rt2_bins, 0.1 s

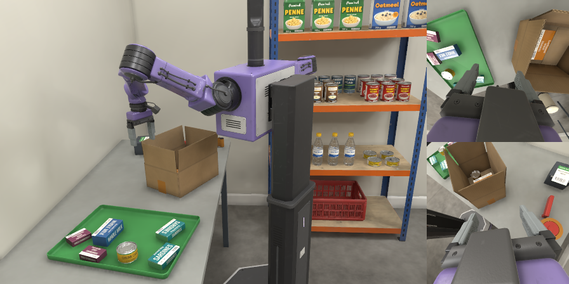R 424 -268 299, 20 71 -67, 96 -26 0, 94. L 407 286 285, -2 0 -100, -9 -100 0, 82. Base. Camera -673 1216 777, 57 -74 -35, -80 -60 -4

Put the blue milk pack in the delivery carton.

0 128 128 128 128 128 128 1 131 147 124 123 128 106 33 128 128 128
